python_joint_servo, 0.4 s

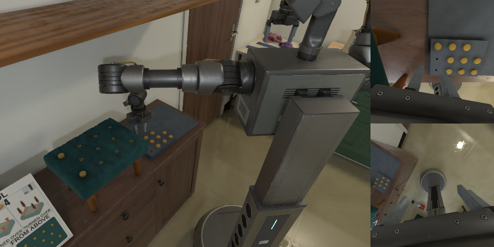R joints 159 8 -123 113 -40 55 -160, 381 -70 581, 0 0 -100, 0 -100 0, 110. L joints 38 91 -70 111 -60 -10 138, 283 575 145, -1 0 -100, 52 -86 0, 37. Torso joints 877. Base. Camera -652 525 970, 76 -14 -64, -14 -99 6
right.servo_j([2.779, 0.146, -2.139, 1.977, -0.706, 0.960, -2.791])
right.gripper.move(0.110)
left.servo_j([0.666, 1.582, -1.216, 1.930, -1.054, -0.171, 2.417])
left.gripper.move(0.037)
torso.move(0.877)
base.move(0.000, 0.000, 0.000)

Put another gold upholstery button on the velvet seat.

right.servo_j([2.779, 0.147, -2.139, 1.979, -0.706, 0.960, -2.790])
left.servo_j([0.616, 1.387, -1.241, 1.647, -0.968, -0.197, 2.321])
base.move(0.000, 0.000, 0.001)
